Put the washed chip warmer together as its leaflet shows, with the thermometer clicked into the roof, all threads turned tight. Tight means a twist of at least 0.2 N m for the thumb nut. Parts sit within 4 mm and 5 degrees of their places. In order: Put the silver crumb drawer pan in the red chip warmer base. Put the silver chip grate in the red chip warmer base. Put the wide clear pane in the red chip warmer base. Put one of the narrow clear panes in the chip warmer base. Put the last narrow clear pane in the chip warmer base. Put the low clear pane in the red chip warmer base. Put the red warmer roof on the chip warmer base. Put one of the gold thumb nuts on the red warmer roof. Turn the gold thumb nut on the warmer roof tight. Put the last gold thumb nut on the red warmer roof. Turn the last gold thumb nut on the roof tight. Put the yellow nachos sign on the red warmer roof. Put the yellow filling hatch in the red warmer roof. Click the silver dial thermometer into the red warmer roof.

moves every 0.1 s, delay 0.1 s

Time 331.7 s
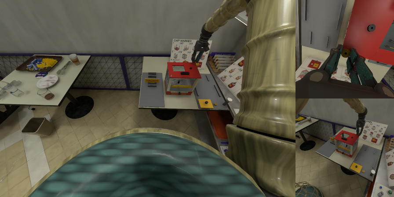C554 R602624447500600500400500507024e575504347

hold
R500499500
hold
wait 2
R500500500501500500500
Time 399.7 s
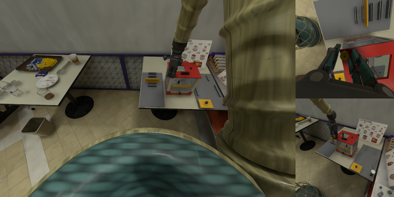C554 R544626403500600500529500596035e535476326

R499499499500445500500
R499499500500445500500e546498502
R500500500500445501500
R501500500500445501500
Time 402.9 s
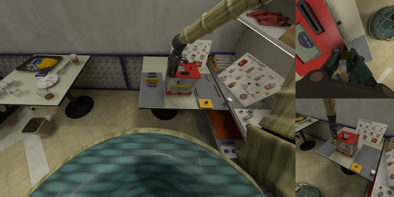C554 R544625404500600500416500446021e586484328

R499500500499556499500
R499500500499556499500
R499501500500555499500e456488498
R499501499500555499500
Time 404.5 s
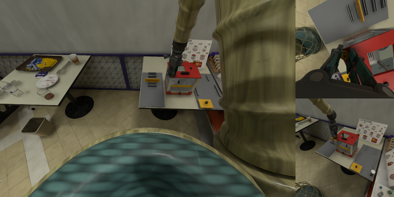C554 R544625404499600500567500574021e524478325

R500500500500500500500
hold
hold
hold
R500500500500476500514
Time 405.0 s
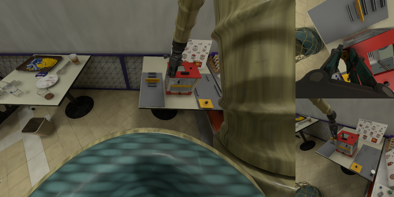C554 R544625404500600500564500577022e524478325

R500501500500453500500
R500501500500445500500
R500500499500445500500
R499499500500445500500e546496502
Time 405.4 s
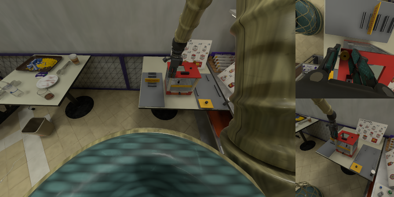C554 R544625403500600500498500600035e539476326

R499499500500445501500
R500500500500445501500
R500500500500445501500
R499499499500445500500
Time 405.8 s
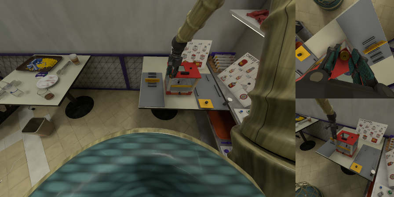C554 R544625403500600500425500566035e558476327

R499499499500445500500
R500500500500445500500e545511503
R500501500500445501500
R500500500500445501500
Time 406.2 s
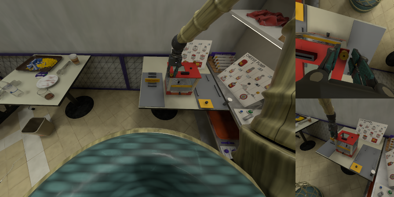C554 R544625403500600500402500480035e577480328

R500499500500445501500
R499499500500445500500
R499500500500446500500e538521503
R499500500500446501500
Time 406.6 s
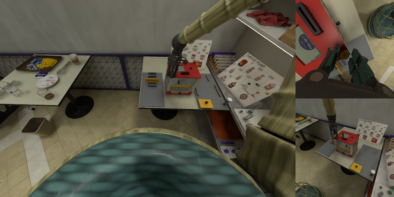C554 R544625404500600500440500420035e594488329

R500500500500445501500
R500500500501444501500
R499500499501445500500e530523502
R499500499500445500500
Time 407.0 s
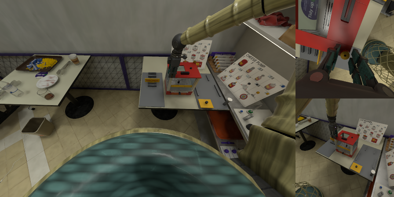C554 R544625403500600500518500402035e608498329

R500500500500445500500
R500500500500445500500
R499499500500452500482e519520501
R499500500500491501500
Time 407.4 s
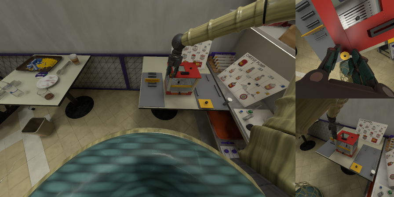C554 R544625403501600500582500443034e617507330

R500501500500532500500
R498500500500552500500e480479499
R498500500500556500500
R499500500500556500494e475478498
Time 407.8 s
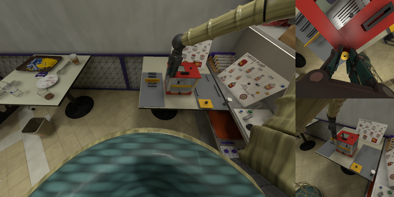C554 R544626404500600500534500406021e611500329

R499500500500556499500
R499500500499556499500
R498501500499555499500e467478499
R498501500500555499500
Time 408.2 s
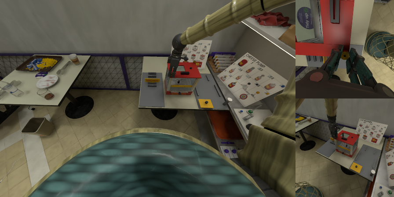C554 R544625404500600500445500416021e598490329

R499501500500555500500
R499501500500556500500e461481498
R499501500499556499500
R499501500499556499500
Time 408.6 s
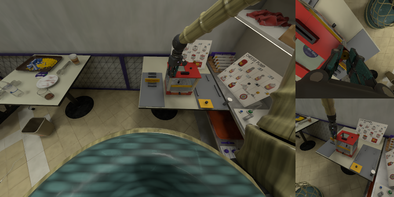C554 R544625404499600500401499485021e582482328

R499501500499555499500e456486498
R499501499500555499500
R499501499500555499500
R499501500499555499500e455493499
